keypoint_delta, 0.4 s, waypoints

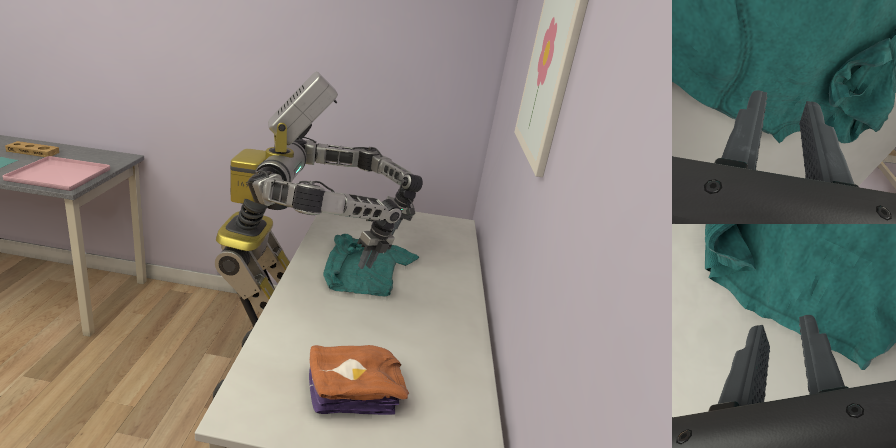R 170 854 1570, -26 97 5, 79 18 58, 25. L 270 850 1851, -30 95 5, -95 -30 -4, 27. Base. Camera 1735, 3 41 91, 100 -8 0

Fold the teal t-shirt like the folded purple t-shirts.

R514500496510504521526503483 L516496499521511495524502495 B500500500
